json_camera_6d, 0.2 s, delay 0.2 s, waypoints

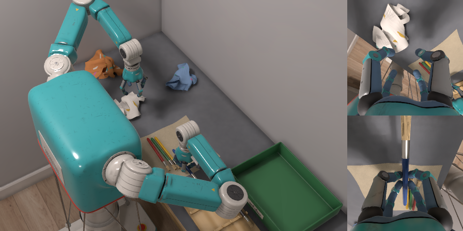R 46 196 1709, -2 64 77, -98 -18 12, 17, tips 0 -15 123, 16 0 122, 0 16 122, -15 0 122. L -164 -110 1820, -1 66 75, 84 -41 36, 59, tips 0 37 123, 36 0 123, 0 -36 123, -36 0 123. Base. Camera 1484, 2 -65 -76
{"right": {"position": [0.046, 0.196, 1.709], "rotation": [-0.219, 0.745, -0.630, -0.975, -0.182, 0.125], "gripper": 0.017, "thumb": [0.000, -0.015, 0.123], "index": [0.016, 0.000, 0.122], "middle": [0.000, 0.016, 0.122], "ring": [-0.015, 0.000, 0.122]}, "left": {"position": [-0.164, -0.110, 1.820], "rotation": [-0.549, -0.633, 0.545, 0.836, -0.411, 0.364], "gripper": 0.059, "thumb": [0.000, 0.037, 0.123], "index": [0.036, 0.000, 0.123], "middle": [0.000, -0.036, 0.123], "ring": [-0.036, 0.000, 0.123]}, "base": [0.000, 0.000, 0.000]}

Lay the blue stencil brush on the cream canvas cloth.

{"right": {"position": [-0.004, 0.166, 1.735], "rotation": [-0.228, 0.744, -0.628, -0.974, -0.189, 0.129], "gripper": 0.002, "thumb": [0.000, -0.009, 0.120], "index": [0.008, -0.001, 0.119], "middle": [0.000, 0.009, 0.119], "ring": [-0.009, -0.001, 0.119]}, "left": {"position": [-0.164, -0.110, 1.820], "rotation": [-0.549, -0.633, 0.546, 0.836, -0.411, 0.364], "gripper": 0.060, "thumb": [0.000, 0.037, 0.124], "index": [0.037, 0.000, 0.124], "middle": [0.000, -0.037, 0.124], "ring": [-0.037, 0.000, 0.124]}, "base": [0.000, 0.000, -0.001]}
